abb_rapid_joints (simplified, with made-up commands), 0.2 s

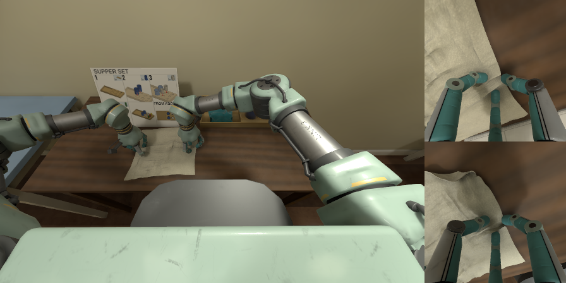R joints 85 -6 -111 76 -114 83 24, 469 95 15, 0 -2 -100, -83 -56 1, 28, tips 0 -20 146, 19 11 147, -21 13 146. L joints 78 58 -100 104 -128 87 118, 451 341 15, 0 3 -100, -7 100 3, 29, tips 0 20 147, 21 -12 146, -20 -11 146. Torso joints 372. Base. Head 0 55. Camera 96 2 595, 57 0 -82, -1 -100 0
T_ROB_R: MoveAbsJ [85.0,-5.6,-111.3,75.5,-114.1,82.8,24.1], v10, fine, tool0;
T_ROB_R: g_MoveTo 28.2;
T_ROB_R: Set_thumb [0.0,-20.0,146.3];
T_ROB_R: Set_index [18.9,11.0,146.7];
T_ROB_R: Set_middle [-20.8,13.0,146.1];
T_ROB_L: MoveAbsJ [77.8,58.0,-100.0,104.3,-128.3,86.8,117.9], v10, fine, tool0;
T_ROB_L: g_MoveTo 29.1;
T_ROB_L: Set_thumb [0.0,20.4,146.6];
T_ROB_L: Set_index [21.3,-11.6,146.1];
T_ROB_L: Set_middle [-20.1,-11.1,146.2];
Set_torso [372.3];
Set_base [0.0,0.0,0.0];
Set_head [-0.3,55.4];

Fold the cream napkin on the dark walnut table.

T_ROB_R: MoveAbsJ [84.6,-6.1,-111.6,74.8,-114.2,82.7,23.8], v20, fine, tool0;
T_ROB_R: g_MoveTo 20.3;
T_ROB_R: Set_thumb [0.0,-15.9,146.8];
T_ROB_R: Set_index [14.4,8.4,146.7];
T_ROB_R: Set_middle [-17.8,10.0,146.6];
T_ROB_L: MoveAbsJ [77.5,57.6,-100.1,104.1,-128.6,86.8,118.2], v20, fine, tool0;
T_ROB_L: g_MoveTo 21.1;
T_ROB_L: Set_thumb [0.0,15.4,146.6];
T_ROB_L: Set_index [17.3,-10.2,146.1];
T_ROB_L: Set_middle [-16.2,-9.2,146.2];
Set_base [0.0,-0.1,0.0];
